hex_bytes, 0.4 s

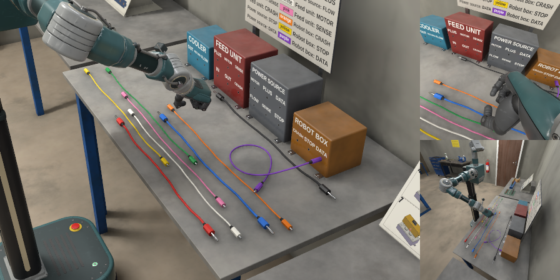R -64 834 1389, -26 90 34, 86 6 51, 11, tips 17 29 107, 18 65 108, 6 44 74, -10 40 66, -21 39 59. Base. Camera 989, 0 57 82, 100 0 0

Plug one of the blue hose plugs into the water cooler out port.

80C800803800800800E2C800800800800800800800800800800800800800800800815D9C802
